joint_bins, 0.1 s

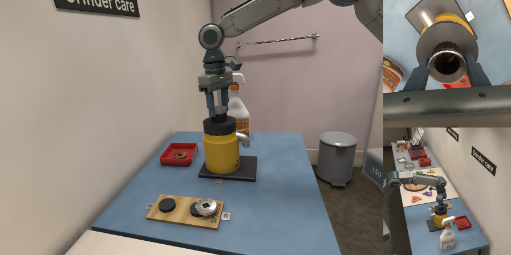R joints 36 35 24 79 -14 71 35, 596 -201 1103, -1 1 -100, 72 69 0, 53. Torso joints 568. Base. Camera 633 489 1320, 8 -93 -36, -99 -4 -12

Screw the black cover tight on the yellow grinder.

123 128 120 127 133 128 167 100 128 128 128 128
